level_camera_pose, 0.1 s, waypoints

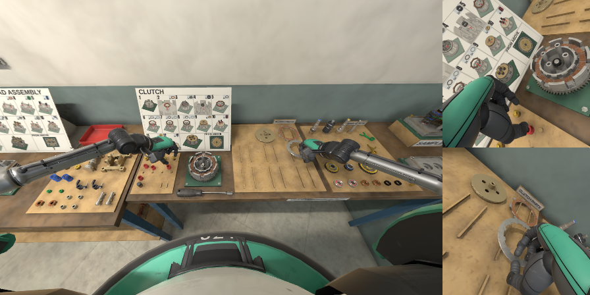R 375 561 395, 1 100 5, -1 -5 100, 2, tips 18 34 106, 19 57 108, 7 44 68, -10 41 61, -21 40 55. L -214 517 356, 0 100 -1, -56 -1 -83, 20, tips 15 -22 125, 15 -71 126, 6 -44 75, -10 -40 66, -21 -39 60. Base. Head -3 51. Camera 596, 0 78 62, 100 0 0
R594640349501600505499495600002t500500500i500500500m500500500r500500500l500500500 L446629339500600499444499417020t500500500i500500500m500500500r500500500l500500500 B500500500 E500500

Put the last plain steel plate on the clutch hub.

R589638349501600505499495600000t501502499i500497498r500499500 Ll500500499 E500499
